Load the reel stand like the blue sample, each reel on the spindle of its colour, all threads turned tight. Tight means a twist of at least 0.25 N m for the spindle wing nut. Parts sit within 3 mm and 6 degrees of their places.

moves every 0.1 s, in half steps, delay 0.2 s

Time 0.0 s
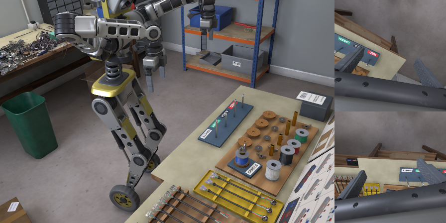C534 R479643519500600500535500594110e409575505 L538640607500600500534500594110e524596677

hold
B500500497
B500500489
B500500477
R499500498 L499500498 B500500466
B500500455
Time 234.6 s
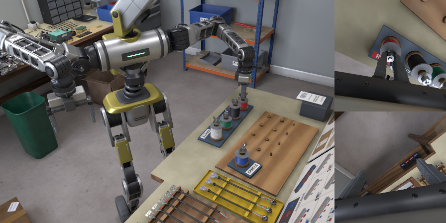C534 R413643455500600500591500540110e354575494 L577692567500600500464500407015e551627634

L500502500500562500500e500500500
L500502500500554500500
L500502500500538500500
L500502500500528500500
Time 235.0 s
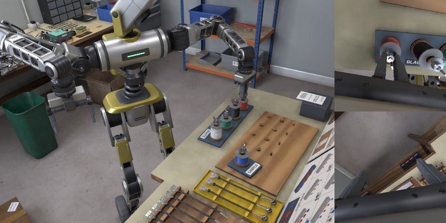C534 R413643455500600500591500540110e354575494 L577692567500600500428500431015e551626634

L500500500500496500500
hold
hold
hold
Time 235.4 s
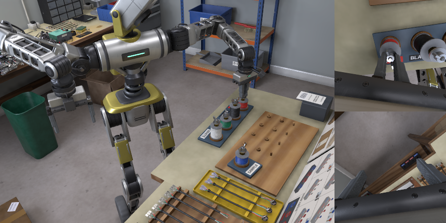C534 R413643455500600500591500540110e354575494 L577692567500600500419500442015e551626634

hold
L500500500500500500540
L500500500500500500540
L500500500500500500538
hold
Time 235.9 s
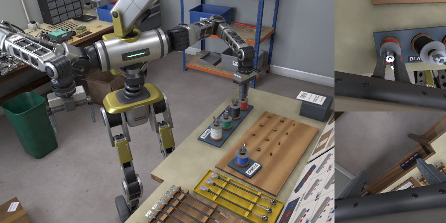C534 R413643455500600500591500540110e354575495 L577692567500600500420500440032e551626634

hold
hold
L500496500
L502476499
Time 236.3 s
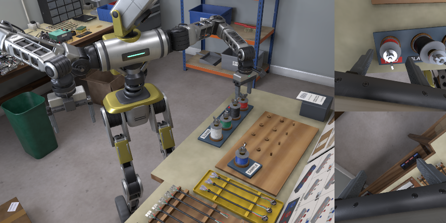C534 R413643455500600500591500540110e354575495 L577692567500600500420500440070e551626634

L504452500e496506501
L516428498e503506497
L533410496e515498488
L541402495e522498481
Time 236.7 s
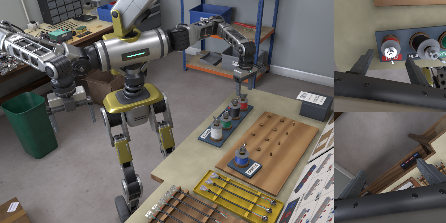C534 R413643455500600500591500540110e354575495 L578685567500600500420500440070e550626634

L543406494e527488477
L538426494e527474477
L528450495e521472481
L516474498
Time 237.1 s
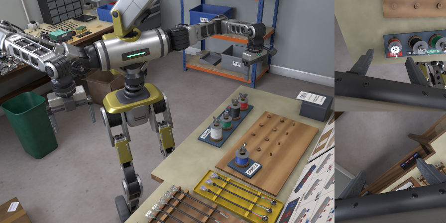C534 R413643455500600500591500540110e354575494 L587665566500600499420500440070e554625630

hold
hold
hold
hold
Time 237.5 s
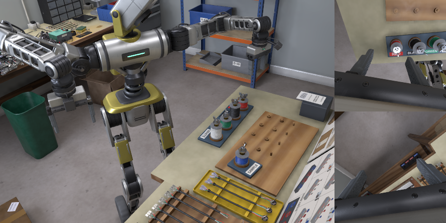C534 R413643455500600500591500540110e354575495 L590660566500600500420500440070e557622628

hold
hold
hold
hold
